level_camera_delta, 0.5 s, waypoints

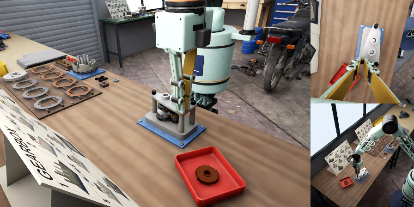R 65 298 507, 0 100 0, 68 0 74, 12. Base. Camera 1245, -2 50 86, 100 3 0

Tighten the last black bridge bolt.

R500500500500541500515 B500500500
